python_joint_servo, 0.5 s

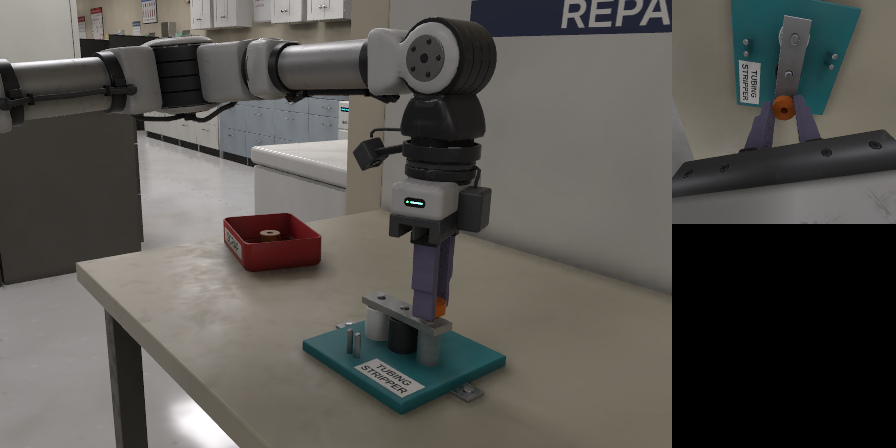R joints 4 95 87 93 84 93 167, 588 -420 77, 0 0 -100, 99 11 0, 25. Torso joints 582. Camera 112 -655 292, 78 57 -26, 60 -80 2
arm.servo_j([0.066, 1.664, 1.511, 1.616, 1.475, 1.622, 2.912])
arm.gripper.move(0.025)
torso.move(0.582)

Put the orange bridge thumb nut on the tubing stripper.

arm.servo_j([0.071, 1.667, 1.515, 1.616, 1.480, 1.622, 2.910])
arm.gripper.move(0.036)
